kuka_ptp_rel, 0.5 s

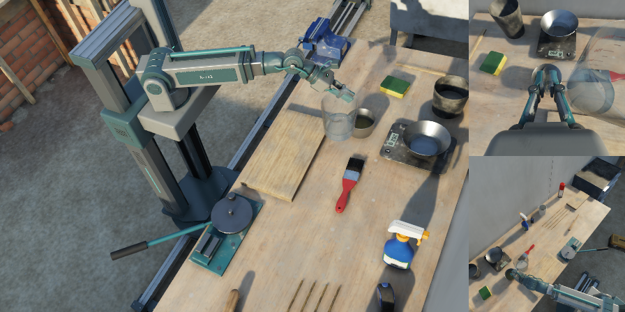R joints -22 92 2 19 -17 -40 21, 679 205 1050, 80 12 -59, 14 -99 -1, 8. Torso joints 679. Camera 1028 -808 2161, -42 45 -78, 86 48 -18

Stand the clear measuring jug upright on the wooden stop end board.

PTP_REL {A1 -4.50, A2 -0.99, A3 2.4, A4 -0.5, A5 -22.30, A6 -13.33, A7 29.12}
GRIP(0.1)
